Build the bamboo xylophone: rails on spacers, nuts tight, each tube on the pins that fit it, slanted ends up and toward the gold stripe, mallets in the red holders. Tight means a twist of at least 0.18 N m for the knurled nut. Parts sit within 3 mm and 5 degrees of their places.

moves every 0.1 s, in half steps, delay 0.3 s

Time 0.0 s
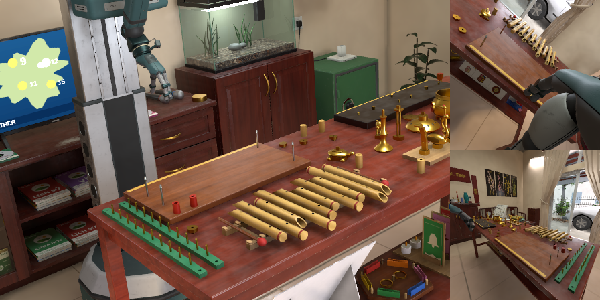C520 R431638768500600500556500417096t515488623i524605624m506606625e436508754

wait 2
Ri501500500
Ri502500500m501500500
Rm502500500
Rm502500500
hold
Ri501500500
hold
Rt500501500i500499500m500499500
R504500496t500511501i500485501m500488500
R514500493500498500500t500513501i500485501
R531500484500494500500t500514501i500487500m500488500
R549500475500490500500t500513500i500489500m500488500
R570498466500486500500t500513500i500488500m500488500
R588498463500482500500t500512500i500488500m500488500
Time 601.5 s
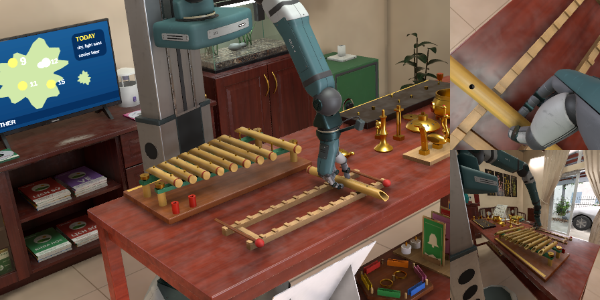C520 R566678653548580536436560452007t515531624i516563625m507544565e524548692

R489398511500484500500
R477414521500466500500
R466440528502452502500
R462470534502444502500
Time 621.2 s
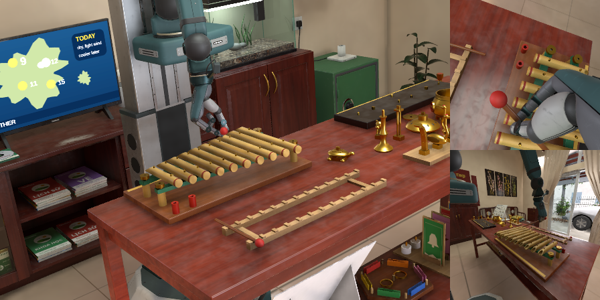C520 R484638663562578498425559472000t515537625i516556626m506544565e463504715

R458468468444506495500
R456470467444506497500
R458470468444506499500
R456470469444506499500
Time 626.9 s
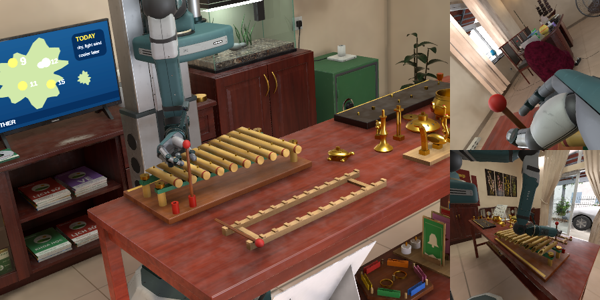C520 R460650642561522424422505438013t515527624i515567625m507543574e450552690

R483452523536504500500
R487444515540504500500
R487442513540502498500
R489440511540502498500
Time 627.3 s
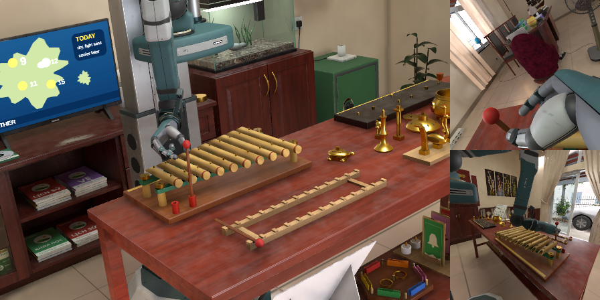C520 R455644648559537428419517443013t515527624i515566625m507543574e447535694

R489440511540502498500
R489440511540502498500
R495442512538500498500
R531456520526492499500
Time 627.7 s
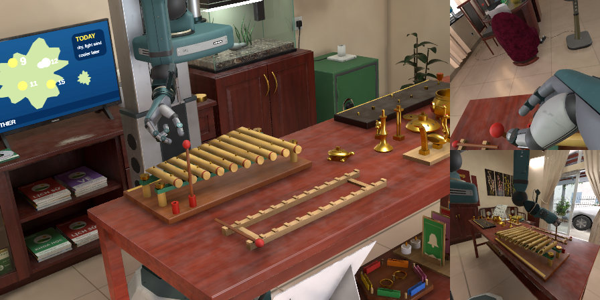C520 R453633651558556440419532452013t515527624i515566625m507543574e446509709

R572476530512482501500
R598492540504476500500
R602498542500474500500
R592500541500476500500
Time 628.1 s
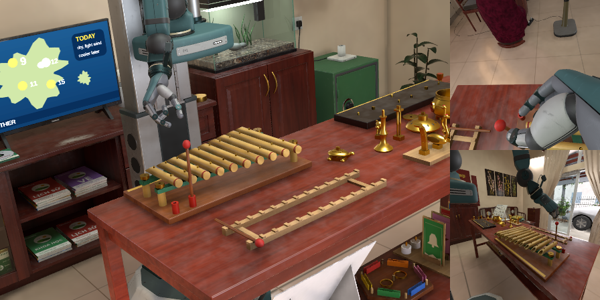C520 R458624656560565454421541455013t515527624i515566625m507543574e449496723

R576500540500480500500
R556500529500486500500
R537500520500490500500
R520500509
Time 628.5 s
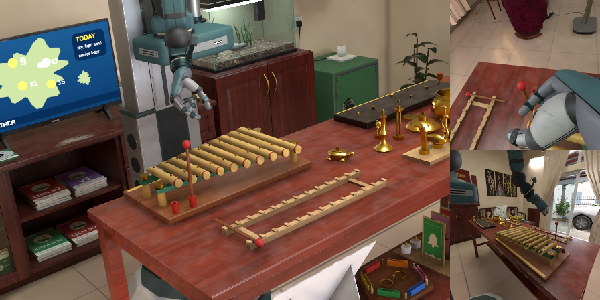C520 R476624665567566465429541442013t515527624i515566625m507543574e457495725

hold
hold
hold
hold
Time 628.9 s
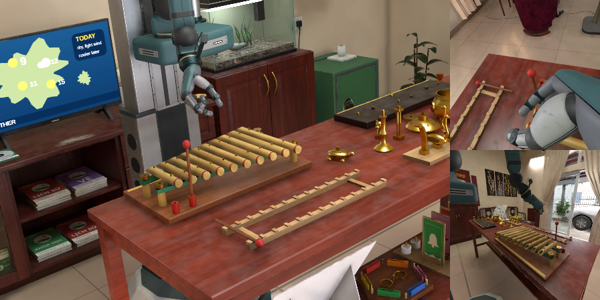C520 R481624667568566468432541439013t515527624i515566625m507543574e459494726

hold
B504500496
B514500484
B528499467
R502504494 B542498451
R500504494 B553497440
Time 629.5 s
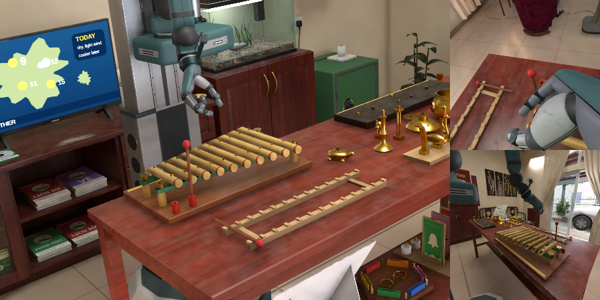C520 R480623667568565467431541440013t515527624i515566625m507543574e459494726

B558497435
B559497433
B555497436
B547498445
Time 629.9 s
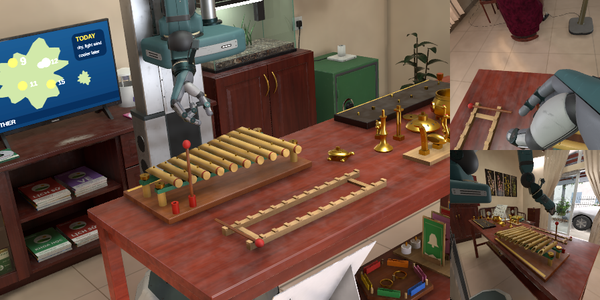C520 R472624647562566457423541451013t515527624i515566625m507543574e460495711

B534499460
B519500478
R500496506
hold
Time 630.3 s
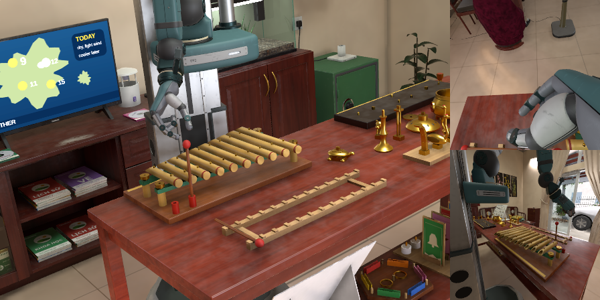C520 R461624625554566447416541465013t515527624i515566625m507543574e459495690

hold
hold
R502502498
hold
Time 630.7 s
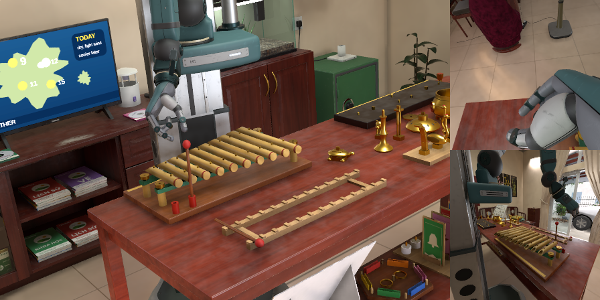C520 R459624623553565446415541467013t515527624i515566625m507543574e459494685

hold
hold
hold
R504500492504496500500t500502500i500498500
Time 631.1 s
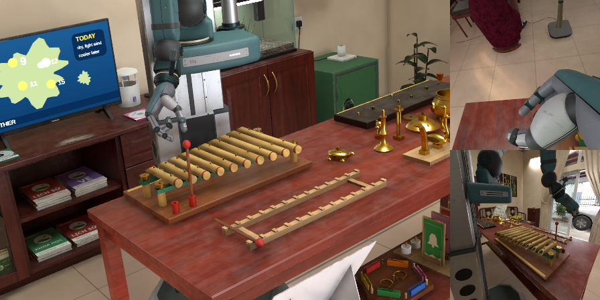C520 R459624623553565446415541467013t515527624i515566625m507543574e459494685

R511500485510492503500t500506499i500494499m500500498
R522498469520484505500t500501500i500499500m499500500
R535500456530476506500t500505499i500496499m500500499
R547500441538468508500t500502500i500499500m500500501
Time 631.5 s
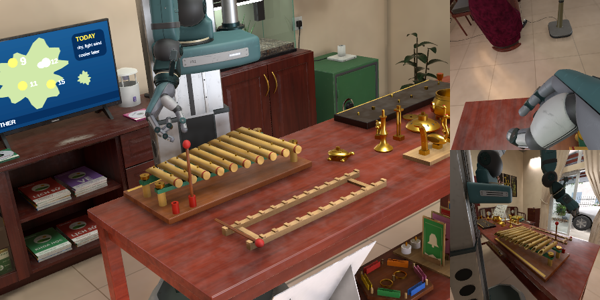C520 R459624622553567448415541466012t515528624i515565625m507543574e459494685

R558500431544462508500i500498500
R566500428548458509500t500504499i501495499m500500498
R572502428548458509500t499500500i500499500m500501500
R578504432548456507500t500504499i500496499m500500498
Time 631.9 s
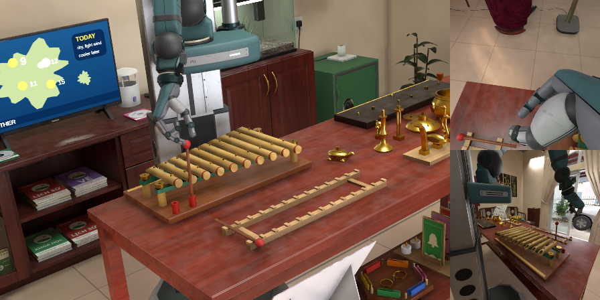C520 R469625611557580480421546460006t516532624i515562625m506543574e463496683

R582510434548456507500t500499500i500501500m500500501
R582528438546456505500t500503499i500497499m500500499
R577548444542460504500t500497501i500503501m500500502
R560574459530470502500
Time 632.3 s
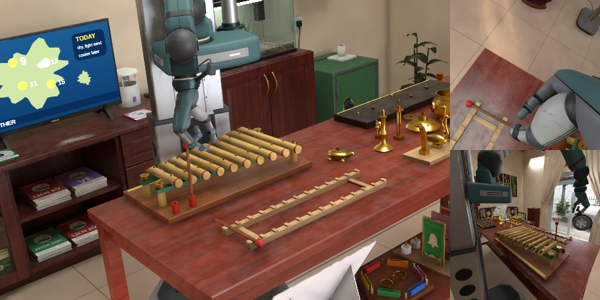C520 R484626599552582525432557454001t515535623i516558624m507543572e470509669

R540592474518480501500
R517604487508492500500
R502608494502498500500i499501500
R498608498
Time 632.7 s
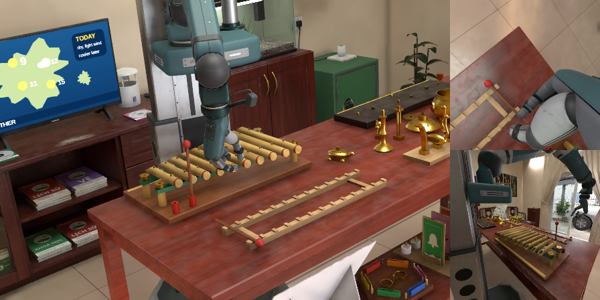C520 R497640592541573554441567455005t515532624i516561625m507543574e478536655

R498606500
R500594500
R498576500
R498552498
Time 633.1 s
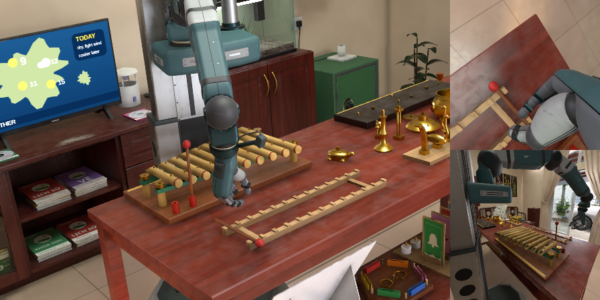C520 R497662591540572556442568455006t515532624i515562625m507543574e479555651

R500532500
R500516500
hold
hold
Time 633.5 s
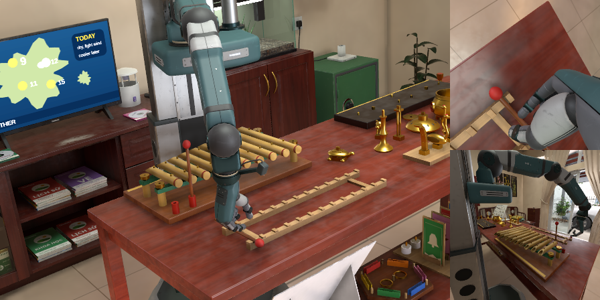C520 R497673591541572556442568455006t515532624i515562625m507543574e479565650

hold
R500508502
R500518502
R500528502
R500534500
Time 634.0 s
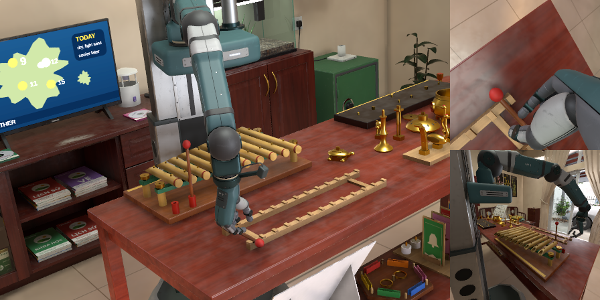C520 R497675591541573555442567455006t515532624i515562625m507543574e479567650

R500532502
R500524500
R500512498
R500506500
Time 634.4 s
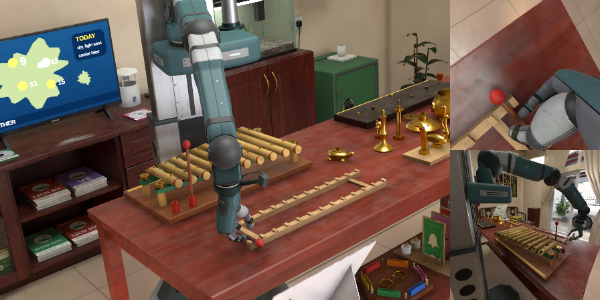C520 R497681592541573556442567455006t515532624i515562625m507543574e479572651

hold
Rt500504500i501496500
hold
Rt500504500i501496500
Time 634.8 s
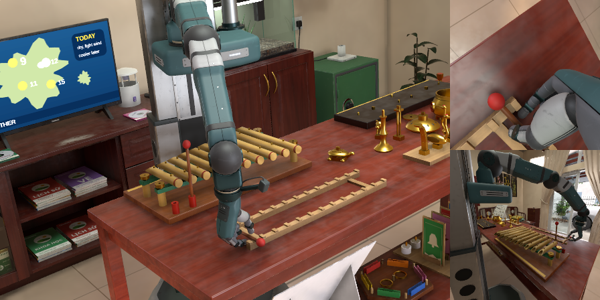C520 R497683592541573556442567455006t515532624i515562625m507543574e478576651

Rt500504500i500496500
Rt500499500i500496500
Ri500496500
Rt500502500i500499500
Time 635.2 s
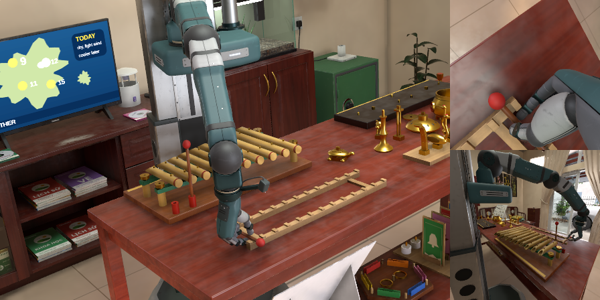C520 R497683591541573555442567455000t515535624i516557625m507543574e478576651

Rt501507498i501496498m500500498
Rt501510498i501495498m500500497
Rm500500497
Rm500500497
